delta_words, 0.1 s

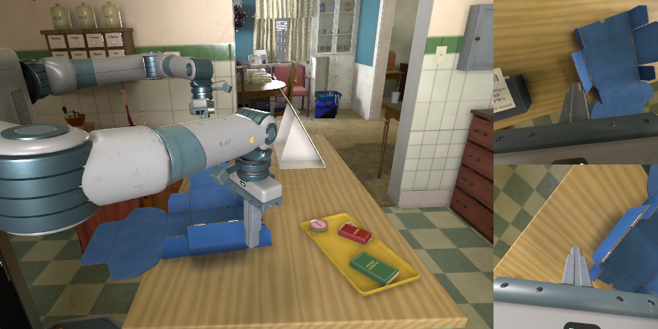R -1 419 565, -3 100 6, -57 -7 82, 0. L -137 350 963, 5 97 -23, -5 -22 -97, 0. Base. Camera 523, -1 39 92, 100 3 0

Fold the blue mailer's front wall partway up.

R right 42 down 1 away 43 tipnear 3 ccw 29 tipright 3 L right 9 up 7 near 52 tipnear 3 cw 23 tipright 7 B500500500
